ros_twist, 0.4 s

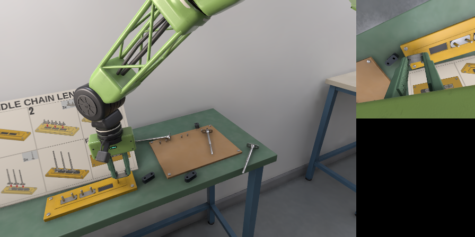R 1004 223 875, -1 0 -100, 62 79 -1, 30. Base. Camera 568 488 1299, 55 -69 -47, -81 -58 -8

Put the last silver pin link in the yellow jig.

twist: {linear: {x: 0.088, y: 0.081, z: -0.050}, angular: {x: 0.00, y: 0.01, z: 0.23}}
gripper: {position: 0.022}
cmd_vel: {linear: {x: 0.000, y: 0.000}, angular: {z: 0.000}}
